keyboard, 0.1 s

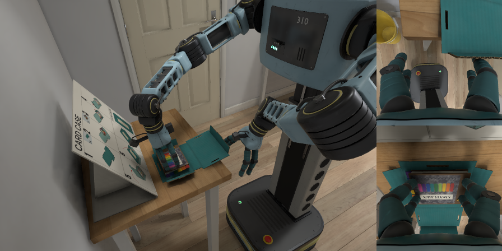R -116 534 545, 15 99 6, -39 0 92, 80, tips 18 -48 131, 19 48 131, -19 48 132, -19 -47 131. L 123 573 556, -45 89 3, -38 -22 90, 112, tips 19 66 131, 19 -66 131, -19 -66 131, -19 66 131. Base. Camera 572, -5 60 80, 100 8 0

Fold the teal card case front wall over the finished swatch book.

L> a3 r9 s2
